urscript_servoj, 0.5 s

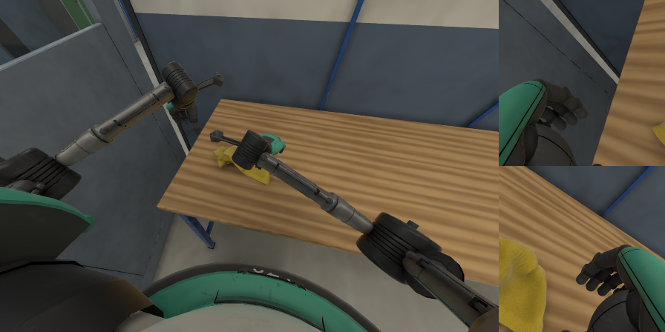R joints 42 8 -65 104 -7 -104 75, 455 46 163, 16 -4 -99, 95 -26 17, 56, tips 15 11 124, 21 82 125, 4 82 125, -12 83 122, -28 85 109. L joints 45 52 -42 109 29 -100 78, 513 311 210, 0 0 -100, -70 -71 0, 55, tips 15 -12 124, 21 -82 126, 4 -82 125, -12 -83 122, -28 -85 109. Torso joints 336. Base. Head 12 50. Camera 93 16 586, 59 13 -79, 21 -98 -1
servoj([0.7390, 0.1339, -1.1357, 1.8088, -0.1177, -1.8131, 1.3083]) # right
rq_move(107) # right
set_thumb([0.015, 0.011, 0.124]) # right
set_index([0.021, 0.082, 0.125]) # right
set_middle([0.004, 0.082, 0.125]) # right
set_ring([-0.012, 0.083, 0.122]) # right
set_little([-0.028, 0.085, 0.109]) # right
servoj([0.7903, 0.9063, -0.7267, 1.8953, 0.5001, -1.7495, 1.3632]) # left
rq_move(108) # left
set_thumb([0.015, -0.012, 0.124]) # left
set_index([0.021, -0.082, 0.126]) # left
set_middle([0.004, -0.082, 0.125]) # left
set_ring([-0.012, -0.083, 0.122]) # left
set_little([-0.028, -0.085, 0.109]) # left
set_torso([0.336])
set_base([0.000, 0.000, 0.0000])
set_head([0.2095, 0.8738])

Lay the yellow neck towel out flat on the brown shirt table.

servoj([0.7554, 0.1502, -1.1335, 1.7879, -0.0866, -1.9052, 1.4227]) # right
rq_move(106) # right
servoj([0.7918, 0.9063, -0.7259, 1.8960, 0.5009, -1.7512, 1.3624]) # left
set_thumb([0.015, -0.011, 0.124]) # left
set_index([0.021, -0.082, 0.125]) # left
set_little([-0.027, -0.085, 0.109]) # left
set_base([0.000, 0.000, 0.0001])
